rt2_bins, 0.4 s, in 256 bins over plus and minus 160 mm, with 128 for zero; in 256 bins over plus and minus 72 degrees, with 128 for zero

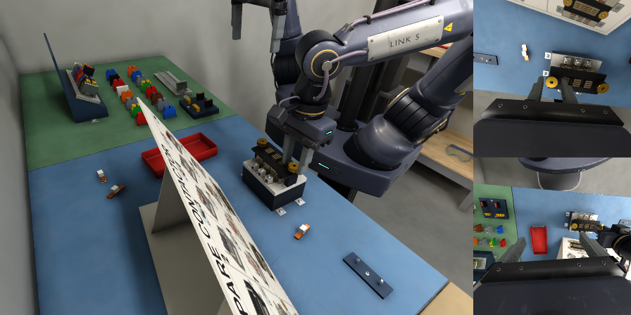R 363 -103 315, 0 0 -100, 0 100 0, 110. L 427 103 121, 0 0 -100, -10 -100 0, 34. Camera 834 342 479, -55 -56 -61, -74 67 5

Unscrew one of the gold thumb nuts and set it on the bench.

0 128 128 128 128 128 128 0 128 128 128 128 128 112 209
